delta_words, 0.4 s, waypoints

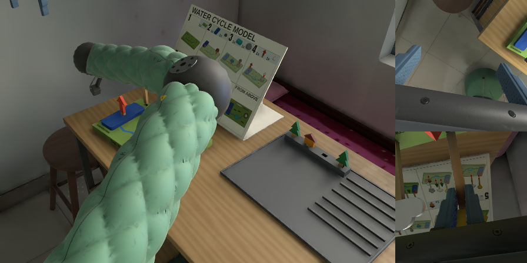R -176 645 1061, 53 63 57, -74 0 67, 13. L -486 439 1113, 0 100 0, 88 0 -47, 110. Camera 776, 0 63 78, 100 0 0

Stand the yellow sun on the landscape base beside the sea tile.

R down 2 near 1 close 6 L right 0 tipaway 0
